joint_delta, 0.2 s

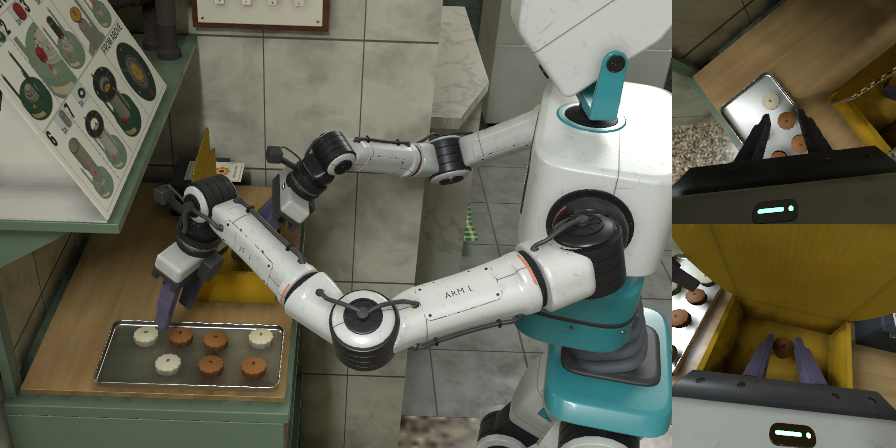R joints 54 7 -52 85 25 -79 34, 634 19 58, 61 22 -76, 34 -94 0, 39. L joints 73 34 -59 70 64 -85 15, 657 247 79, 33 -9 -94, -25 -97 0, 51. Torso joints 357. Base. Camera 133 1212 964, 22 -81 -55, -96 -28 3

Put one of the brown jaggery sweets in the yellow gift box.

R480504494495488525502494 B500500500
